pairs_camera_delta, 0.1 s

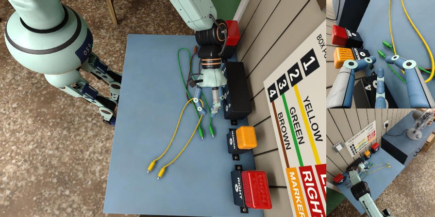R 167 10 611, 8 95 30, -9 -30 95, 26, tips 0 -21 146, 18 11 147, -18 10 146. Base. Camera 628, 0 -39 -92

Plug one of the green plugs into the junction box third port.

position x=+9 y=+9 z=+7 rotation rx=-0.7 ry=-0.2 rz=-2.3 grip=-1 thumb thumb_x=+0 thumb_y=+0 thumb_z=+1 index index_x=+0 index_y=+0 index_z=+0 middle middle_x=+1 middle_y=+1 middle_z=+0
